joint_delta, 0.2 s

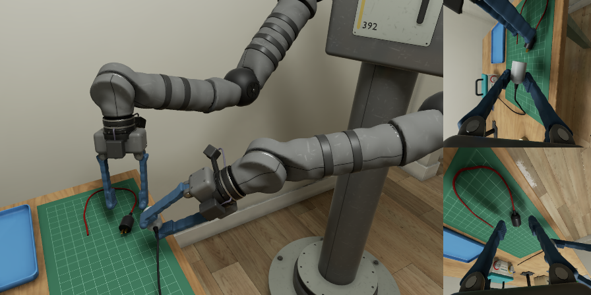R joints 46 5 18 64 138 126 87, 681 -343 64, 20 16 -97, -54 84 3, 54. L joints 62 -5 -78 46 72 -29 100, 715 -225 87, 50 -67 -55, -44 35 -83, 29. Camera 1053 177 596, -68 -49 -54, -58 82 0

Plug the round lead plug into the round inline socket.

R495492502510493483515500 L500500500501500500500490
